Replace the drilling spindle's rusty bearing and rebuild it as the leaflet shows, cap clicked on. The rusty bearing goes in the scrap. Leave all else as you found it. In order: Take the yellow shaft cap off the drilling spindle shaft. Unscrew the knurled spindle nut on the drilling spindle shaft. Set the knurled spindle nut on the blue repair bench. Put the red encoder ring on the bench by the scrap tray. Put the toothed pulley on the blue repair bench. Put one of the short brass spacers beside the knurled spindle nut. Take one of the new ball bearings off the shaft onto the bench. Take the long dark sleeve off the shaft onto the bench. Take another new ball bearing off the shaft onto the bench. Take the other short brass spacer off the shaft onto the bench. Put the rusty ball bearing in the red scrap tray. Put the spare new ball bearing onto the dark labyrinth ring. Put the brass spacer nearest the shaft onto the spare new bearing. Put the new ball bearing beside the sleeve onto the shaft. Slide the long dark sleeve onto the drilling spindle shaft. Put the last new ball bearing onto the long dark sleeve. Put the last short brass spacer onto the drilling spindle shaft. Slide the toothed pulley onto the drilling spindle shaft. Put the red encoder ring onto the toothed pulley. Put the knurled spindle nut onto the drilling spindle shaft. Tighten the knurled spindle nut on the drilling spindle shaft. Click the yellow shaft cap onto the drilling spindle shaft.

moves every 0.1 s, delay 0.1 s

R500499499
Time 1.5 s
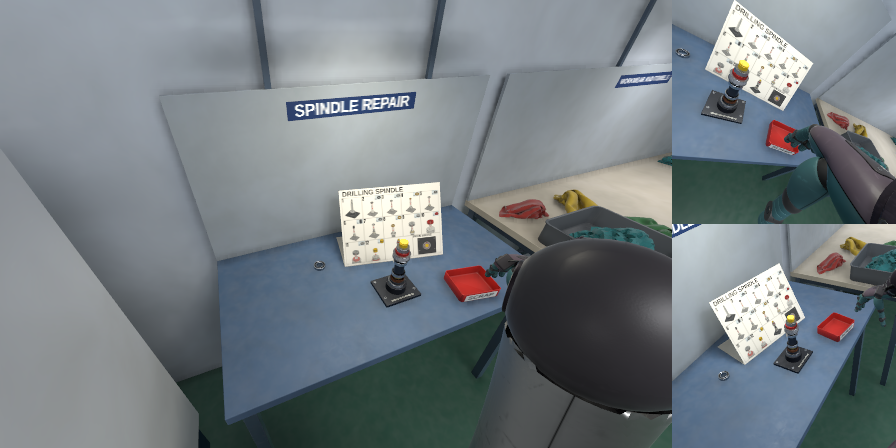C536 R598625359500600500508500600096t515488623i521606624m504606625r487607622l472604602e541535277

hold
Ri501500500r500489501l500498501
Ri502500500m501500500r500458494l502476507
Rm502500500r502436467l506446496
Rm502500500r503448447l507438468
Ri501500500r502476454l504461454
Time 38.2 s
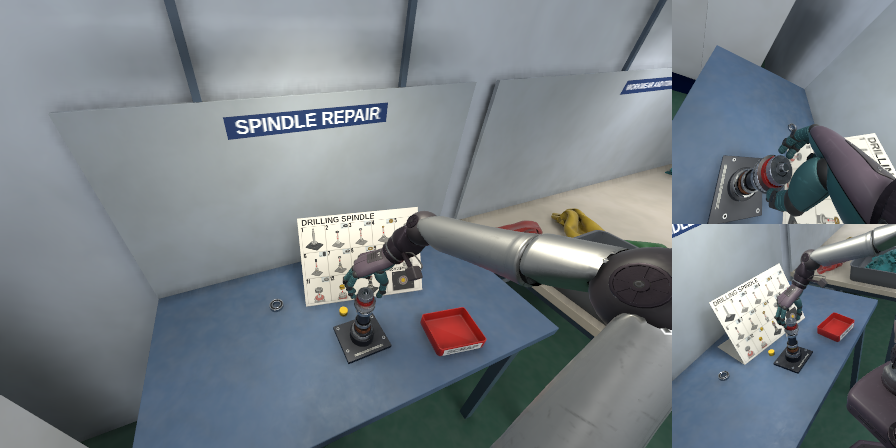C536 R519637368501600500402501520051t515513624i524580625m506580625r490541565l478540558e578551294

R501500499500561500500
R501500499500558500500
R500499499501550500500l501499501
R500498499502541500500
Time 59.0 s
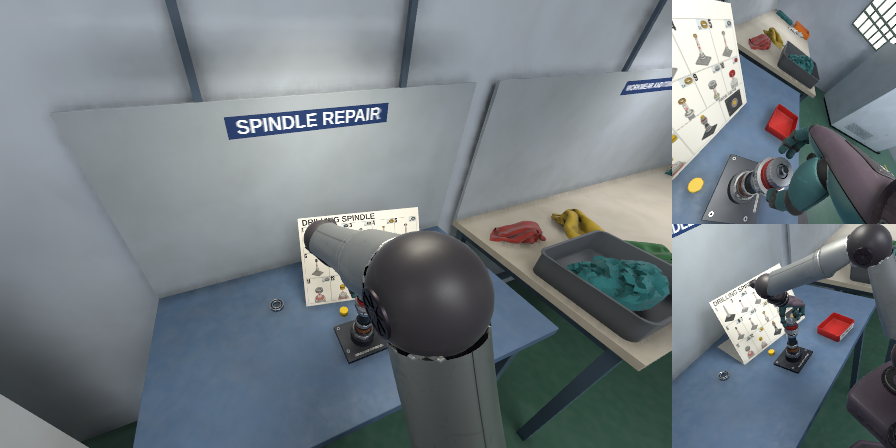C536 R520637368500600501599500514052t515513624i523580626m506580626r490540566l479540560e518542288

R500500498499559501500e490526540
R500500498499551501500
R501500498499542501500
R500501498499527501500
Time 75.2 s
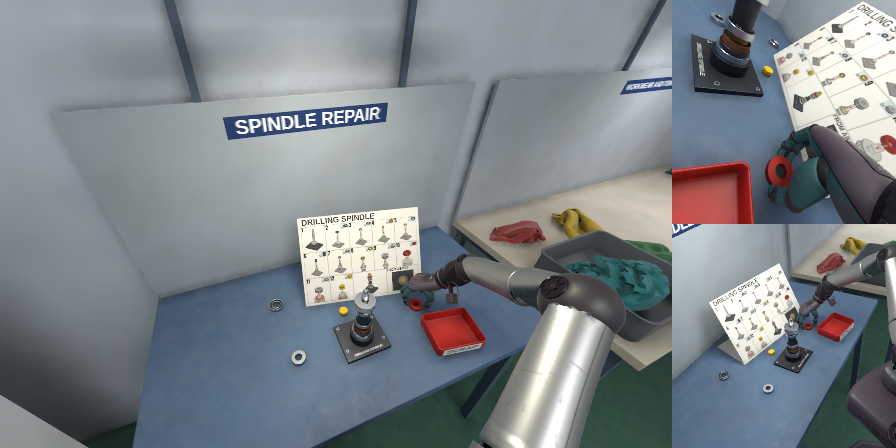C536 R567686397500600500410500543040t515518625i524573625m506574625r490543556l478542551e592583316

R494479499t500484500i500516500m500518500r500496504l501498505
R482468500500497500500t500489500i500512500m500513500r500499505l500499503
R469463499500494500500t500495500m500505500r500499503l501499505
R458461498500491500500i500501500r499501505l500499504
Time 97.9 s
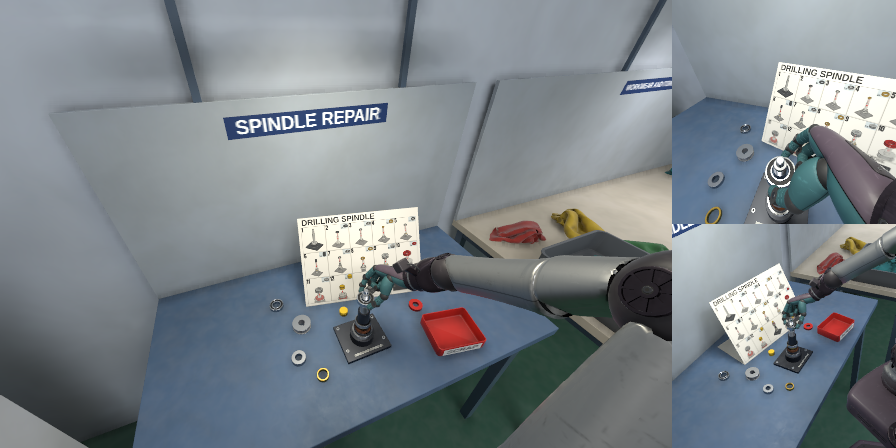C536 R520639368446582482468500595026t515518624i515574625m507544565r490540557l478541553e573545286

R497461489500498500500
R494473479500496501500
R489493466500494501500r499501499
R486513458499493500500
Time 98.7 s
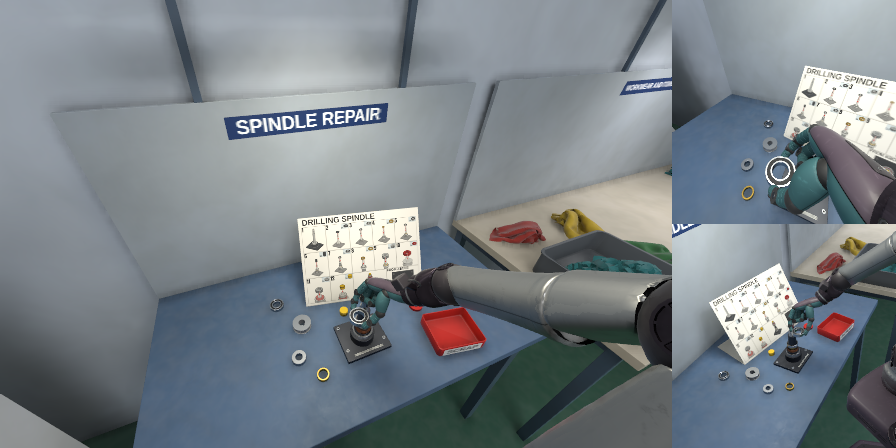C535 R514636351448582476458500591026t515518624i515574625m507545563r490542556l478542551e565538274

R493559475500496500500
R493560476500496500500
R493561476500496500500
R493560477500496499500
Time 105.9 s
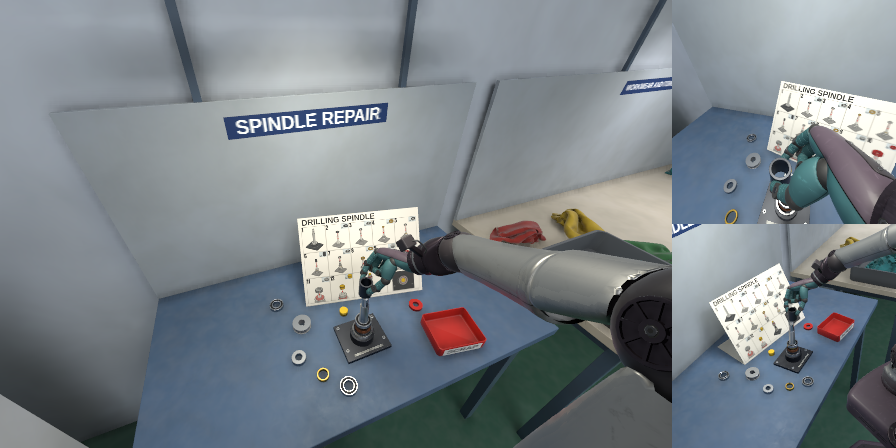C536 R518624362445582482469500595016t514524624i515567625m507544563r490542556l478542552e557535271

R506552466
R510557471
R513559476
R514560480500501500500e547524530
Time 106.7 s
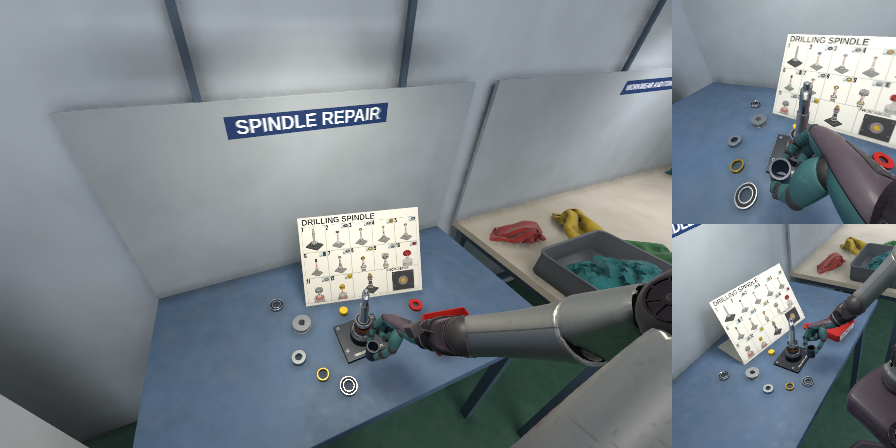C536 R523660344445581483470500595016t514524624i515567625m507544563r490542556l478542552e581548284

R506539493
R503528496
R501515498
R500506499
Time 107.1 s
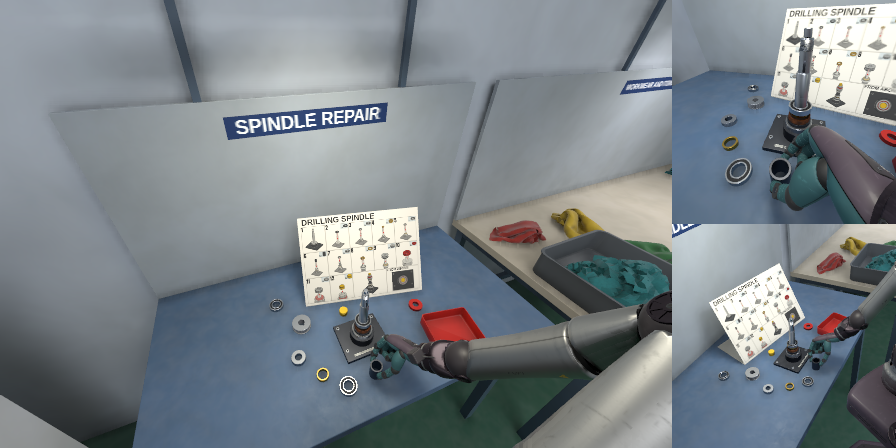C536 R527679340445581482470500595016t514524624i515567625m507544563r490542556l478542552e597563290

hold
hold
R500500499t502513497i502488497m500501500
R500500499500499500500t501504499i501496499m500501500
Rt500499500i500501500m500499500
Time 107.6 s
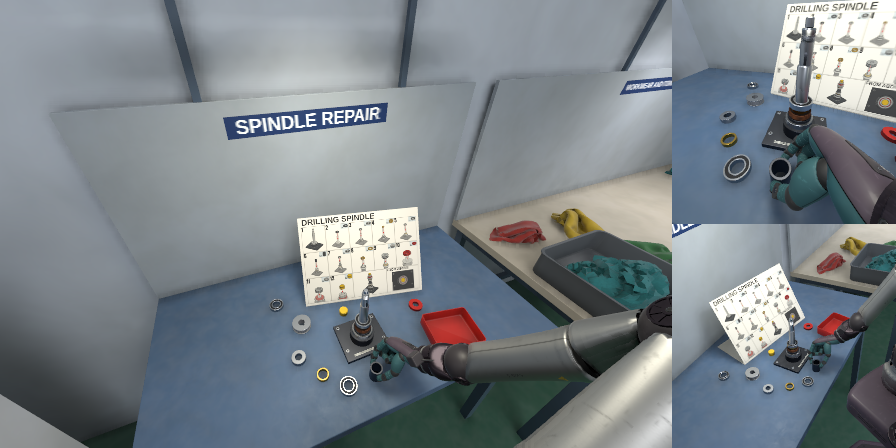C536 R527680340445582482470500595017t515524624i515567625m507544563r490542556l478542552e598565291

R500498499t500497500i500503500m500499500
R500490499t500495500i500504500
R501480500t500485500i500516500m500499505r500499502l500500502
R507475504t500488500i500514500m500500507r500498506l500500503
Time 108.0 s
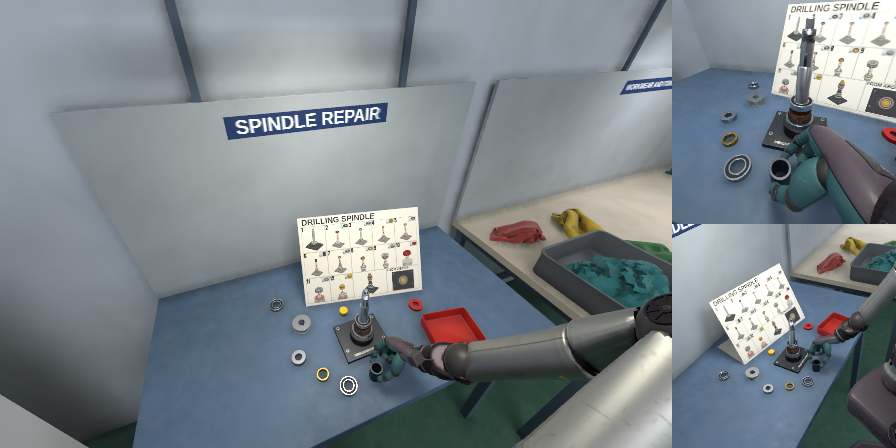C536 R527679340445581482469500595021t515521624i515570625m507544563r490542556l478542552e597564291

R515475510t500492500i500510500m499501508r500500505l500499503
R527479520m499500506r500499503l501497504
R534482530500499500500m500500505r500500502l501497504
R530484540r500500502
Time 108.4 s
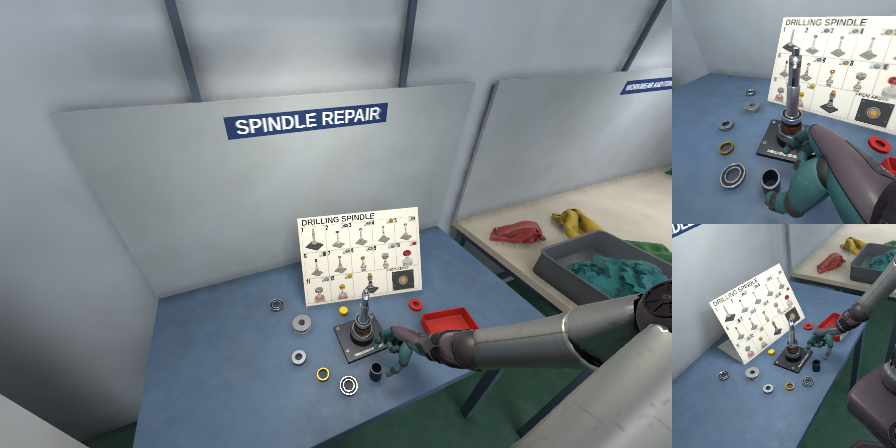C536 R532671344445582482469500595039t515510624i515584625m506544571r490541561l478540555e588554288

R518484546r500500502
R499484549r500500502l500500501
R482485547500499500500r500500502l500501501
R470489537r500500502
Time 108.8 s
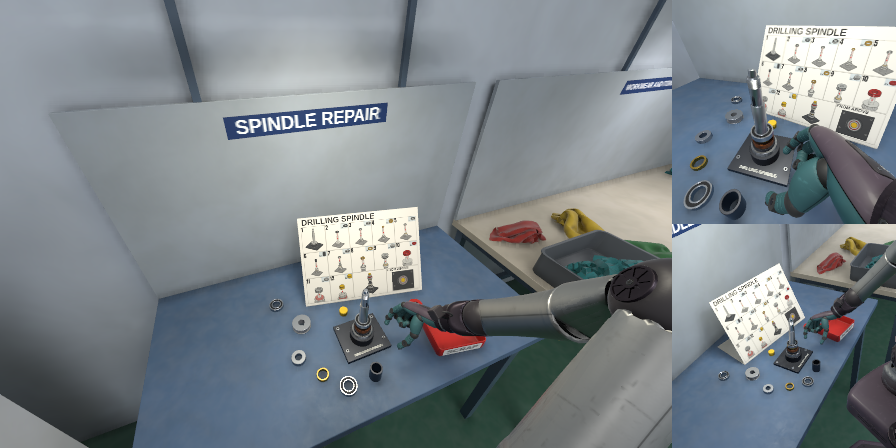C536 R539665360445582481469501595039t515509624i515584625m507544574r490541564l479538558e583553293

R464492524l500501501
R462497508
R464501496
R472506492e497502505
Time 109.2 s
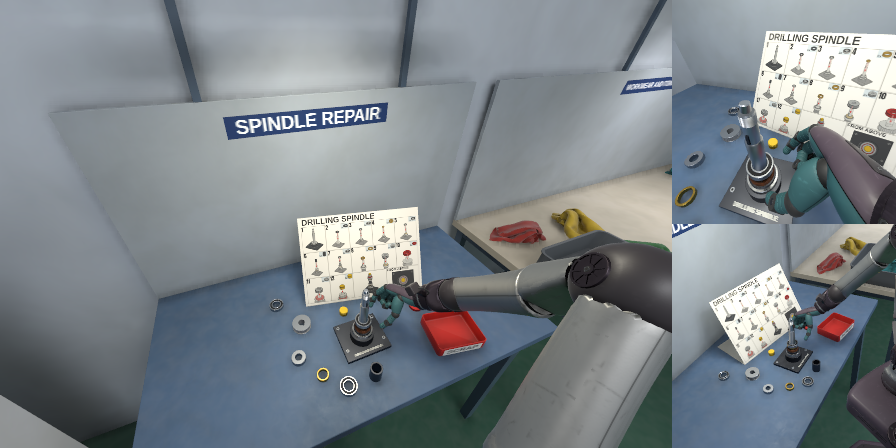C536 R527662370446582481468501595039t515510624i515584625m507544574r490541566l478539559e578554299

R483508493
R491507496
hold
hold
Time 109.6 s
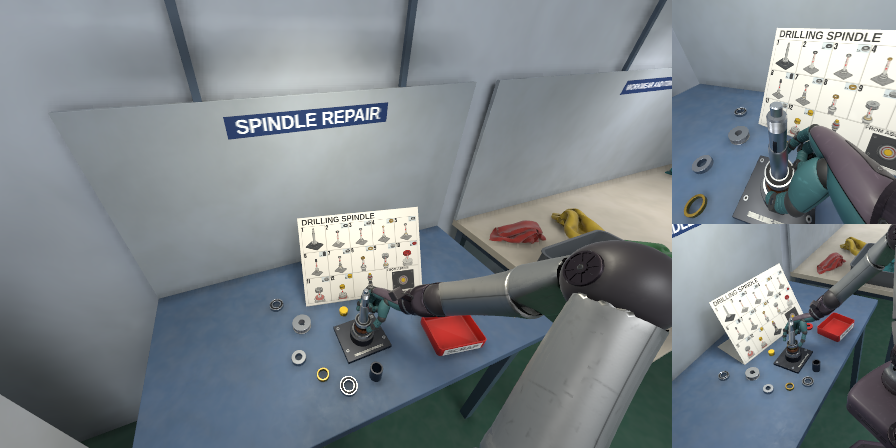C536 R520665368446582481468501595039t515510624i515584625m507544574r490541566l478539560e577555301

hold
R501499499t500505500i500495500
R501499499501501500500
Ri500495500
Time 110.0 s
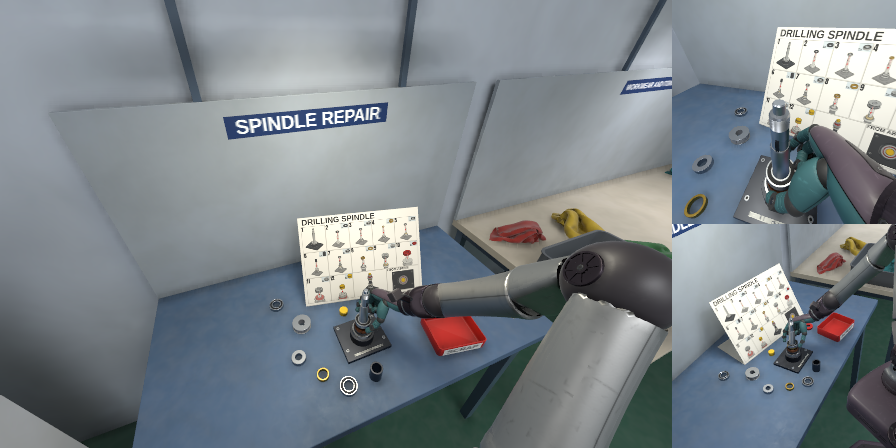C536 R519665368445582481468500595036t515512624i515581625m507544574r490541566l478539560e577555301

Rt500504500i500495500
Ri500495500
Rt500503500i500495500
Rt500504500i500499500
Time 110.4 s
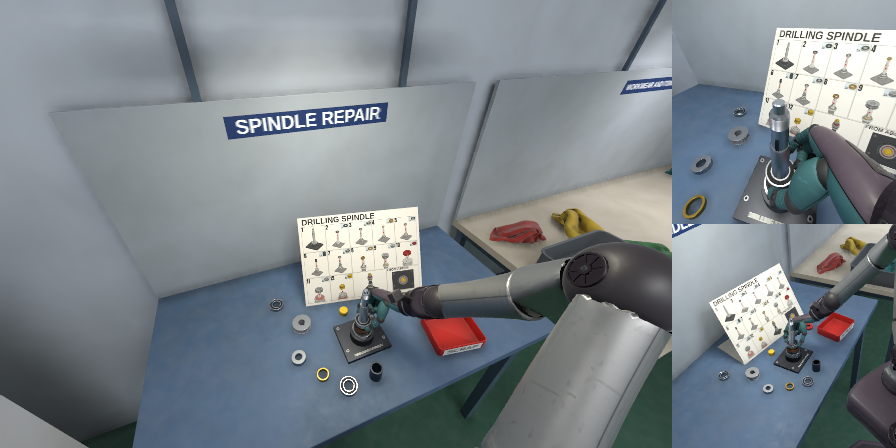C536 R520665368445582482469500595028t515516624i515575625m507544574r490541566l478539560e578555301

Rt500502500i500497500
Rt501509499i501491499m500500498r500500498l501500498
Rt501515498i502484497m500500497r500500497
Rt501517497i502483496m500500497l501500497
Rt501519497i502482496m500500497r500500497
Rm500500497r500500497l500500498
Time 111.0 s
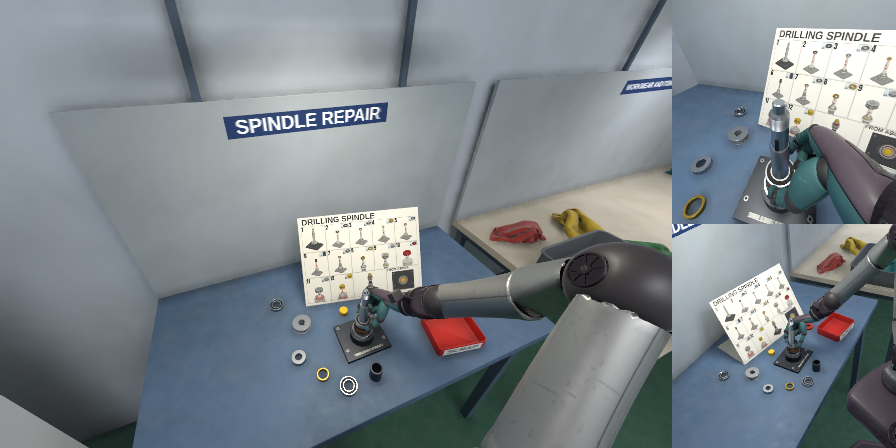C536 R520665368445582482469500595026t515517624i515574625m507544571r490541563l479539557e578555301

R500498499m500500497l500500498
R500490499m500500497r500500497l500500498
R500480499
R500467499m500500497r500501497l500501498
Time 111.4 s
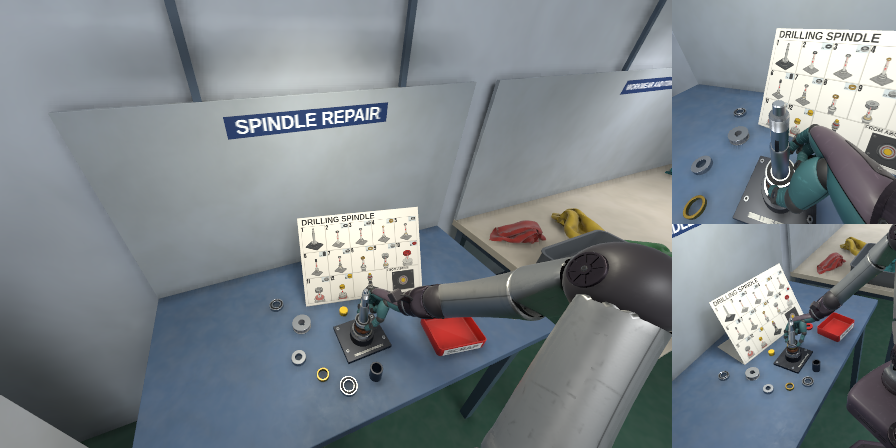C536 R519664368445582482469500595026t514518625i515574625m507544568r490541560l479540555e578555300

R501459499
R500454499t503518496m500500497r499501498l500501498
R500452499
R500452500
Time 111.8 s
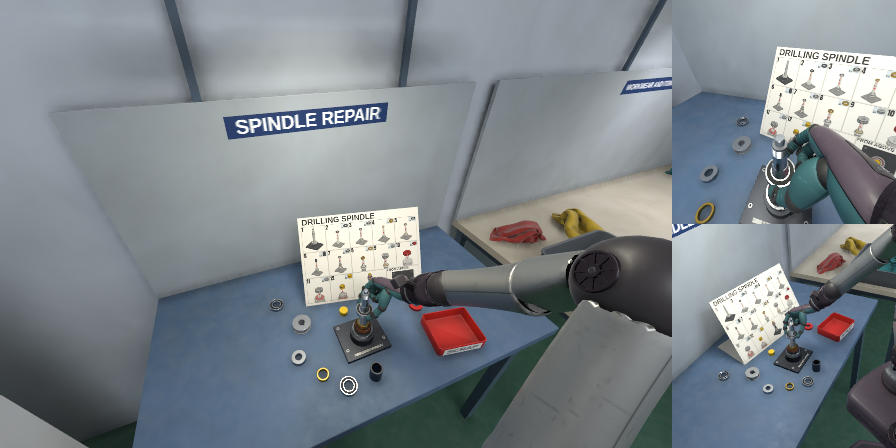C536 R520651368445582482469500595026t514518625i515574625m507544565r490541558l479541553e570546292

R500452499m500501499r500501499l500501499
R501454498
R504458496500501500500
R510469491500502500500
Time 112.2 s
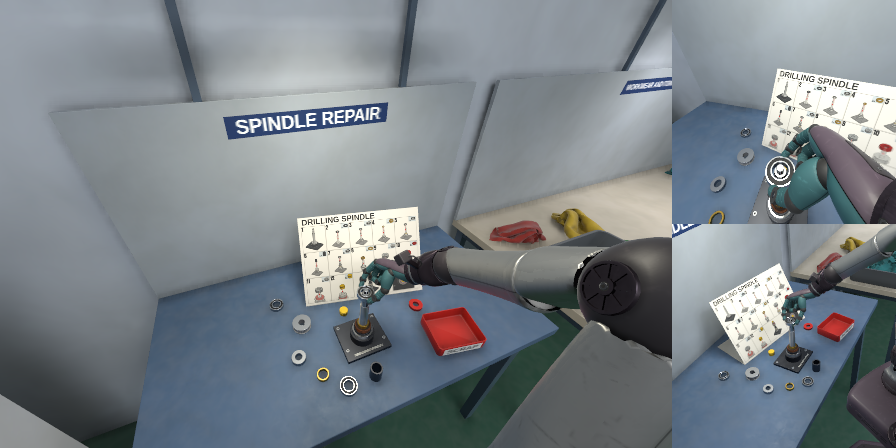C536 R520636368445582482469500595026t515518624i515574625m507544563r490542557l478541552e561539282

R517483484500504500500
R524505478500506500500
R528524474500507500500
R528541474500507500500
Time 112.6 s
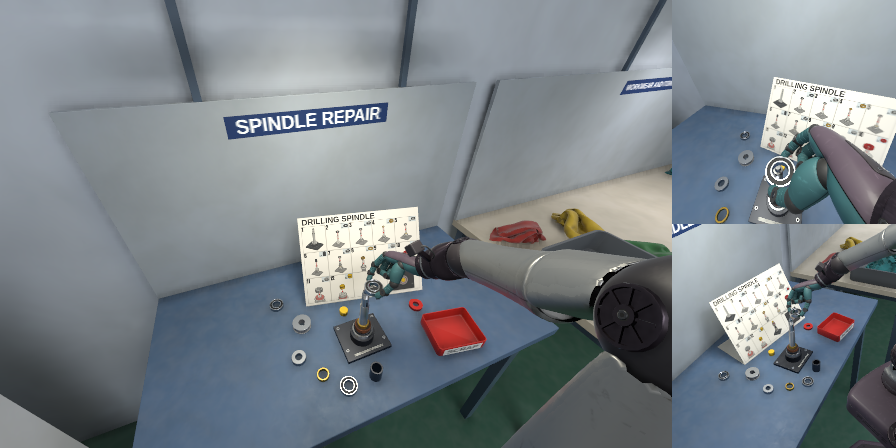C536 R525627364445582485473500596026t515518624i515574625m507545563r490542556l478542551e556536274

R525549476499506500500
R522554478499505500500
R521556480500505500500
R520557481500505500500
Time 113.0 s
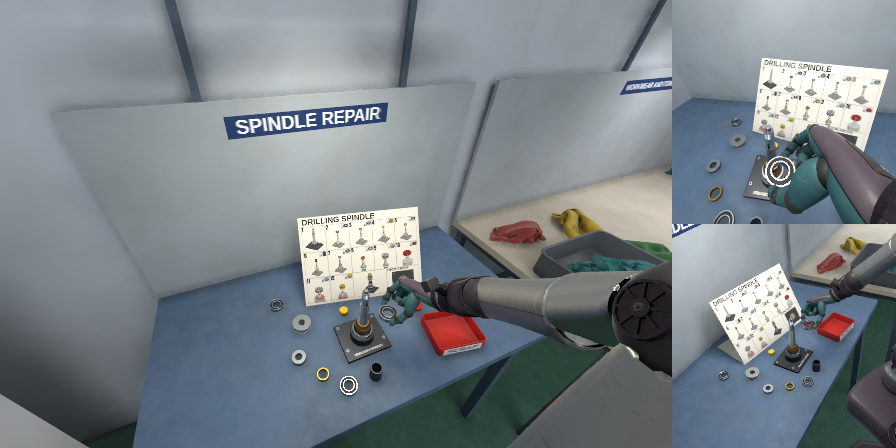C536 R534643356444582489481500598026t515518624i515574625m507545563r490542556l478542551e563538276

R519557481500505500500
R518557481500505499500
R518556482500504499500e549536520
R515552485500504499500e546538519
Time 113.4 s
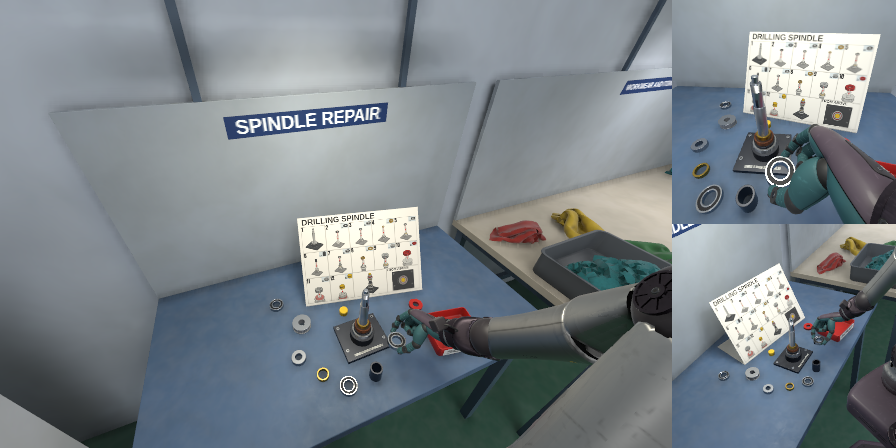C536 R541664349443582493487500599026t515518624i515574625m507545563r490542556l478542551e579547284

R511547488e540538517
R507537492
R503527496
R501514498
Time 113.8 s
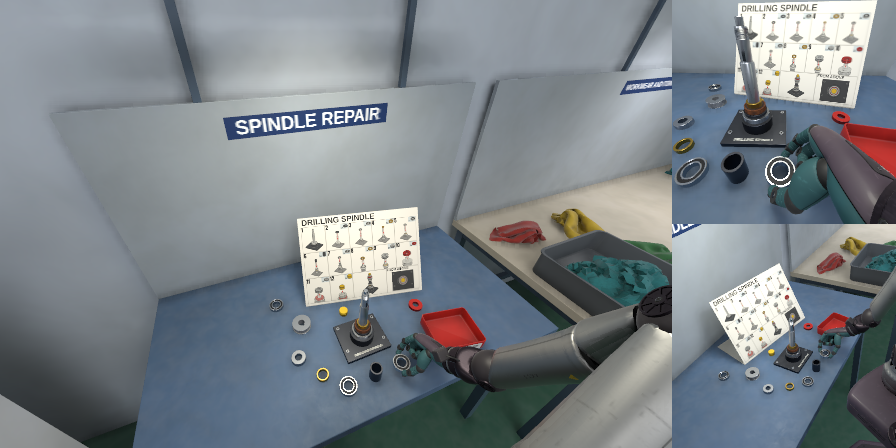C536 R545682345443582494491500600026t515518624i515574625m507545563r490542556l478542551e594561290

R500505499500501500500
hold
hold
hold
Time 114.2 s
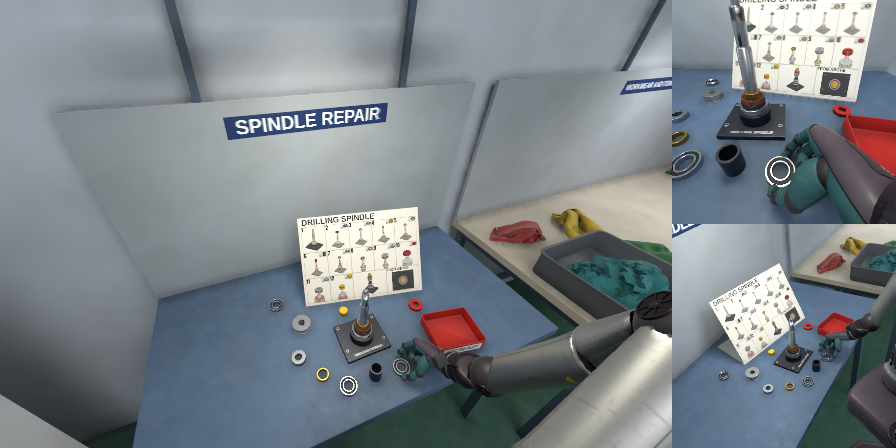C536 R545686345443582495491500600026t516518624i515574625m507545563r490542556l478542551e597564292

R499500499500499500500t501509499i501491499
Rt500501500i500500501
Rt500498500i500502500
R500498500t500496500i500504500
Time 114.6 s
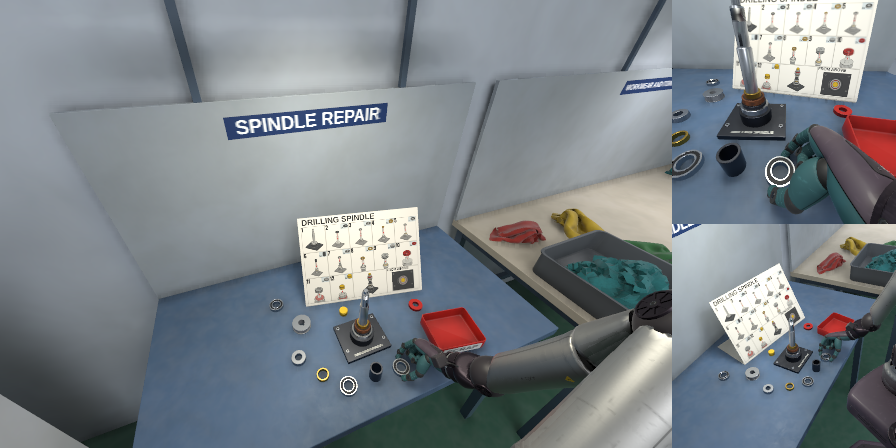C536 R545686345443582494491500600028t515517624i516575626m507545563r490542556l478542551e597564292

R500490501500499500500t500492500i500509499m500499503r500499502l500499501
R500478504m500500506r500499504l500500503
R500467514501497500500t500496500m500500506l501498505
R500461526501495500500i500501500m500500506r500499506l500499503
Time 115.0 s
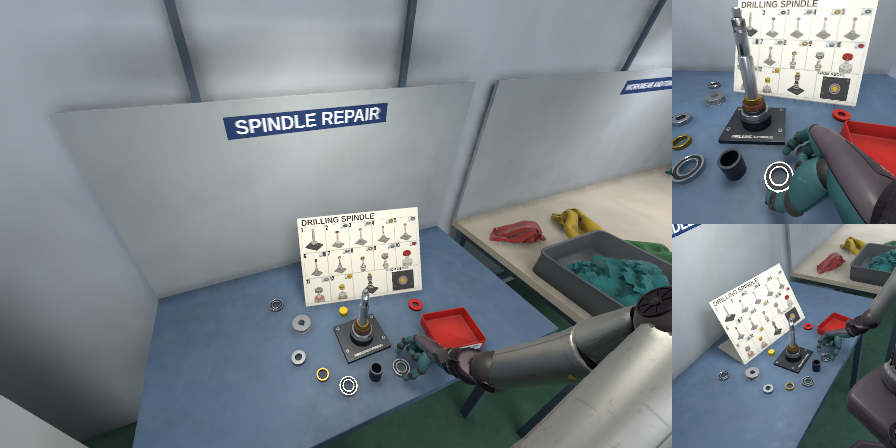C536 R545681346443582494490500599039t515510624i515583625m507544567r490541559l478541553e594561291

R497461538500492500500t500501500m500499505r500499505l501498504
R491464544500491500500m500499504r500499505
R480471546500489500500m500500503r500500502l501499503
R470480544500489500500r500500502
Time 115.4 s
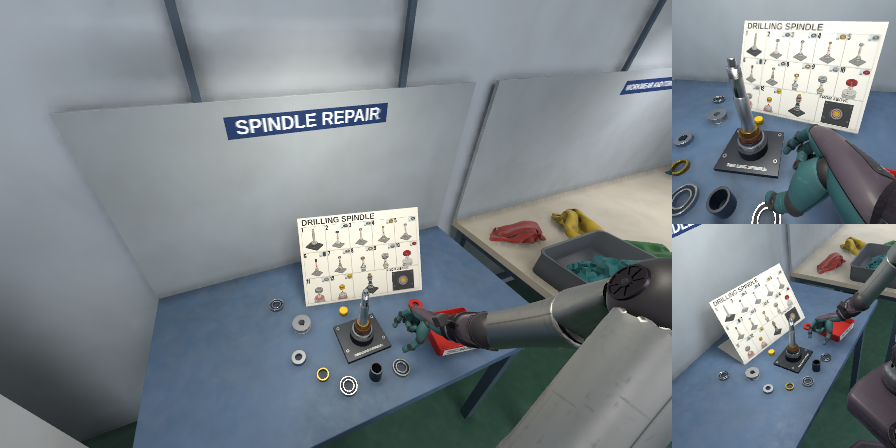C536 R544668359444582489480500598038t515510624i515583625m507543573r490540565l479539558e583553292

R460490534500490500500r500500501
R455498521500493500500l500500501
R455502505500496500500
R460504495
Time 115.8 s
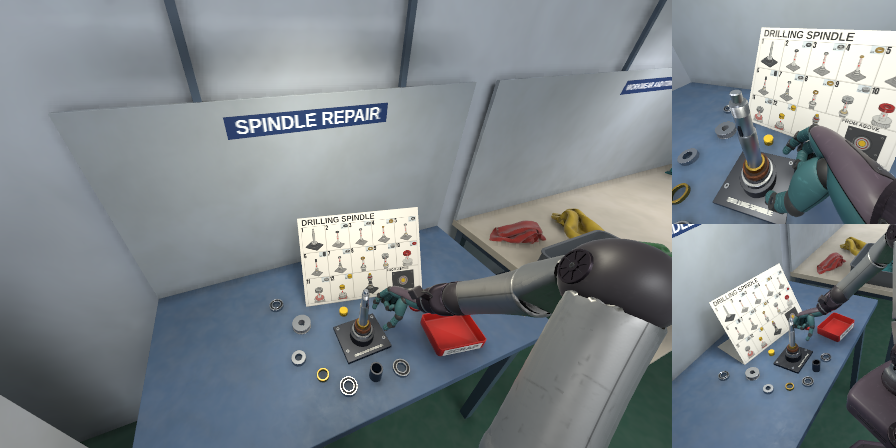C536 R530665370446582482469500595038t515510624i515583625m507544574r490540566l479539559e576554301

R471506491
R483508493
R492507496
hold
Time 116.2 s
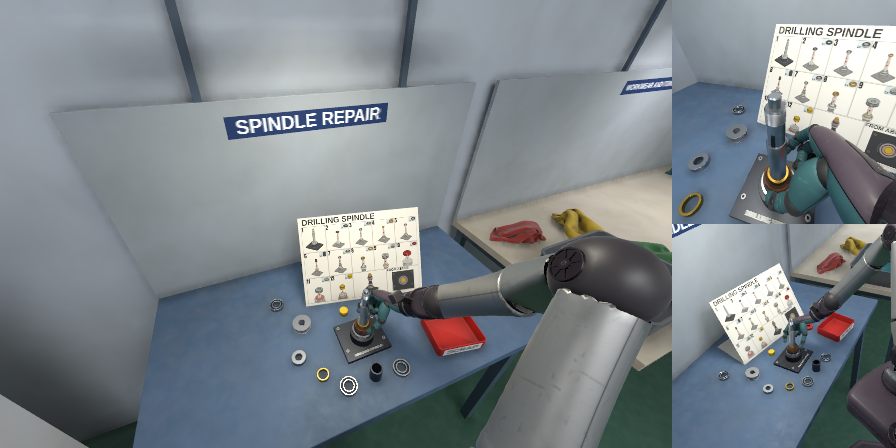C536 R520667368446582482468500595038t515510624i515583625m507544574r490540566l479539560e575555303

hold
hold
Rt500504500i500495500
hold
R500500498500501501500t500504500i500495500
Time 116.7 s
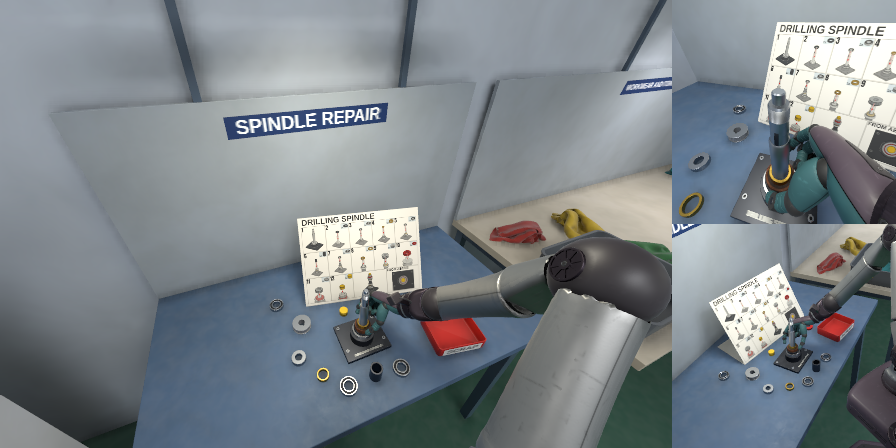C536 R520668368446582482468500595037t515511624i515583625m507544574r490540566l479539560e575556304

Rt500504500i500495500
Rt500504500i500495500
hold
R500499500t500504500i500496500
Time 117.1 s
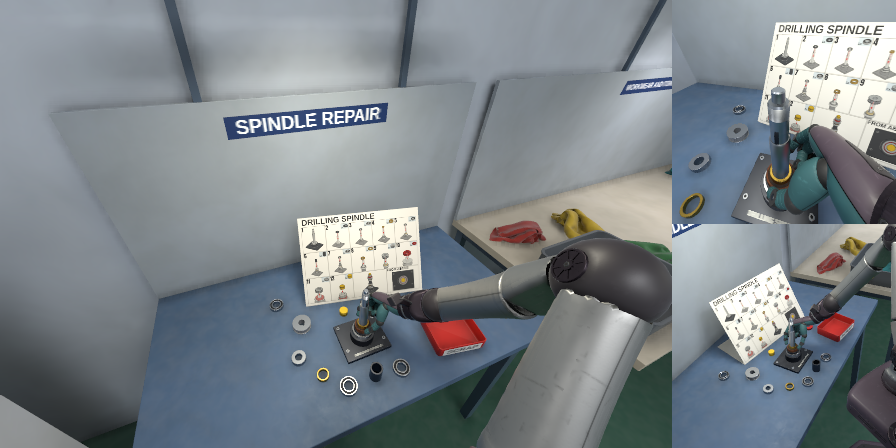C536 R519668368445582482469500595030t515515624i516577625m507544574r490540566l479539560e576556304

Rt500504500i500496500
Rt500504500i500496500
Rt500504500i500496500
Rt500504500i500496500
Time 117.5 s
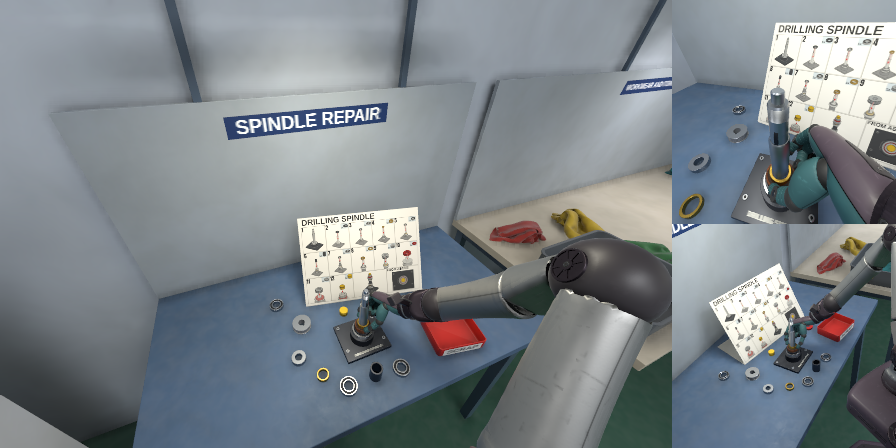C536 R519668368445582482469500595022t515520624i516571625m507544574r490540566l479539560e576556304

Rt499505500i499496500
Rt500501500i499500500
Rt500506499i500494499m500500499r500500499l500501499
Rt501513497i502488497m500500497r500500497l501500498
Rt501518495i502483495l501500497
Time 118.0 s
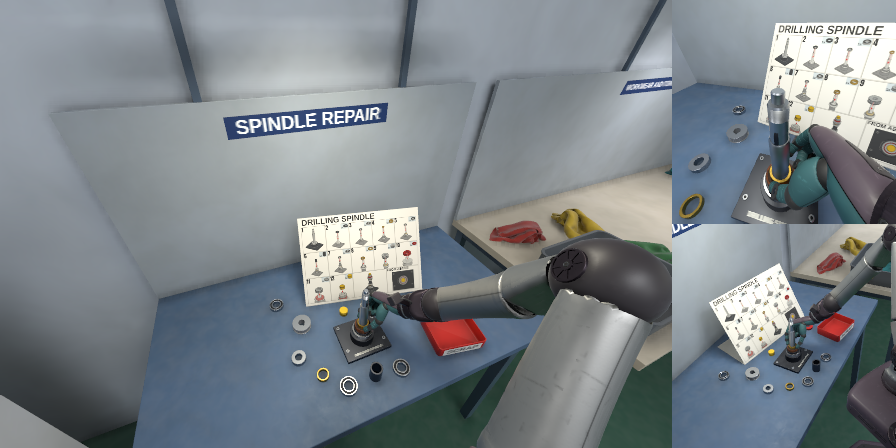C536 R519668368445582482469500595019t515522625i515569626m507544574r490540566l479539560e576556304

Rt501516496m500500497r500500497l501501497
R501498499t501518496i503482495m500500497r500500497l501500497
R501490499m500500497r500500497l501500498
R501480499m500500497r500500497l500500498
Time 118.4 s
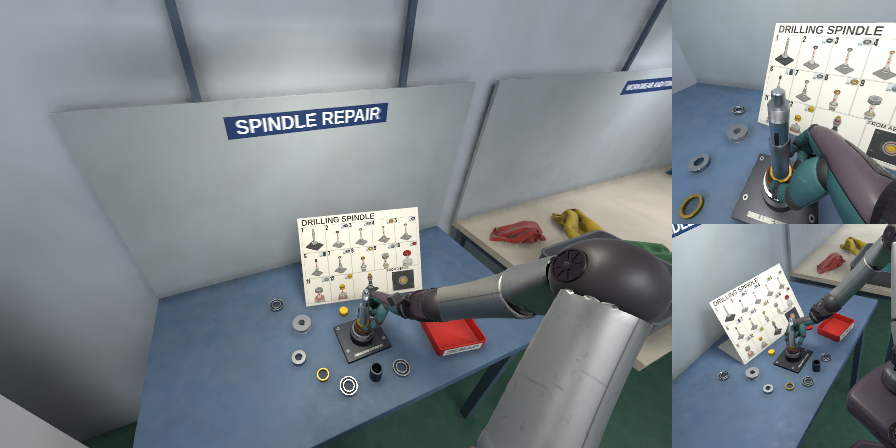C536 R519668368445582482469500595017t515524624i515568625m507544570r490540562l479540556e576556304

R500466499m500500497r500500497l500500498e477476481
R500458499
R500453499m500500497r500501497l500501498
R500452499
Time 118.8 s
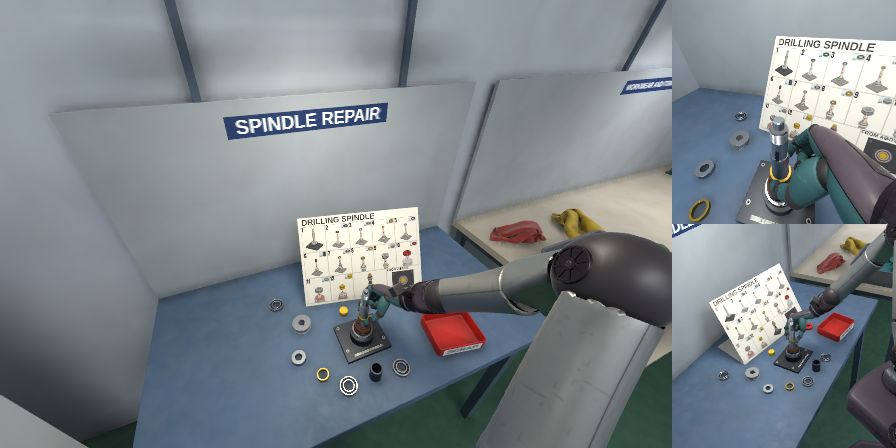C536 R520658368445582482469500595016t515524625i516567625m507544567r491540559l479539553e570549298

R501452499m500500497
R501452499
R500453499m500501498r499501499l500501499
R501456500
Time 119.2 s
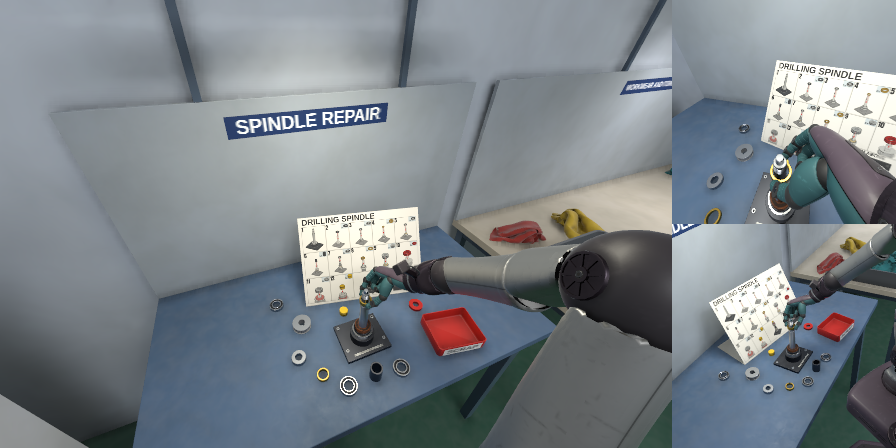C536 R520643368445582482469500595016t515525624i516567625m507544564r491541557l479540552e561541287

R504466505500501500500
R508479511500502500500t502517496r500502499
R515499519500504500500
R522516525500506500500
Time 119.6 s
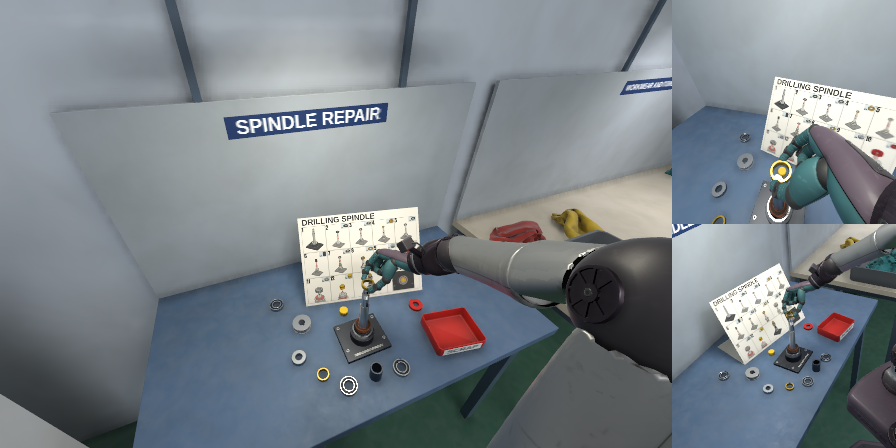C536 R521628370445582483470500596016t515525624i516567625m507545562r490542556l478541551e556538281

R527534525500507500500
R528545521500508500500
R527552513500507500500
R526555507501506500500
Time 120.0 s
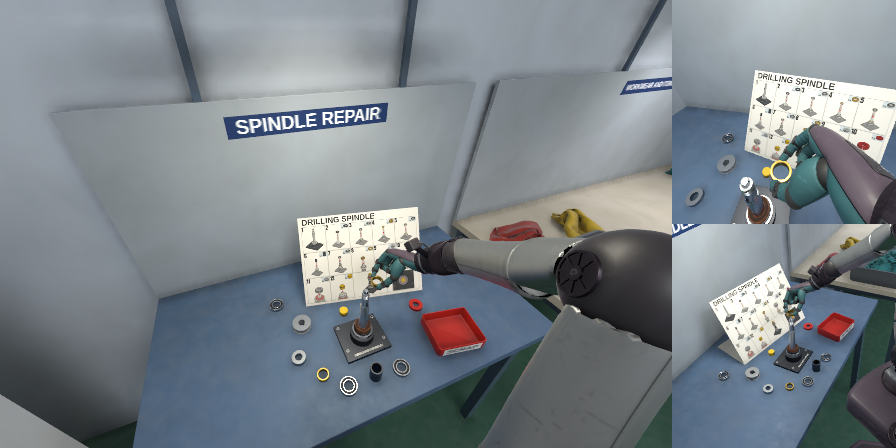C536 R529638379444582487478500598016t515525625i516567625m507545562r490543556l478541551e563543290

R524557503501505500500
R523559500501505500500t503517496i501483495
R522559498500505500500
R521558497500504500500e535537521
